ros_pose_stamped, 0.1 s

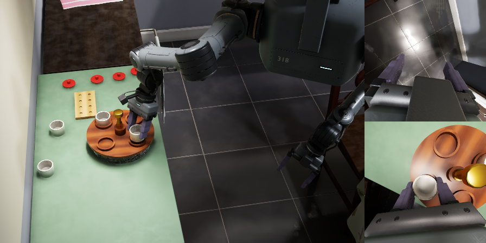R 301 -498 959, 32 -14 -94, -40 -92 0, 51. L 161 34 789, 26 -38 -89, -15 -92 35, 94. Base. Camera 1464 86 2193, -69 -25 -68, -34 94 0
right_pose: {position: {x: 0.3009, y: -0.4981, z: 0.9593}, orientation: {x: 0.964, y: -0.202, z: 0.172, w: 0.034}}
right_gripper: {position: 0.0508}
left_pose: {position: {x: 0.1614, y: 0.0342, z: 0.7890}, orientation: {x: 0.970, y: -0.050, z: 0.146, w: 0.190}}
left_gripper: {position: 0.0940}
base: {forward: 0.0000, left: 0.0000, turn_left: 0.000}

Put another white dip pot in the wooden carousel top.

right_pose: {position: {x: 0.3013, y: -0.4990, z: 0.9563}, orientation: {x: 0.964, y: -0.202, z: 0.172, w: 0.034}}
right_gripper: {position: 0.0440}
left_pose: {position: {x: 0.1616, y: 0.0343, z: 0.7888}, orientation: {x: 0.970, y: -0.050, z: 0.146, w: 0.190}}
base: {forward: -0.0001, left: 0.0000, turn_left: 0.000}
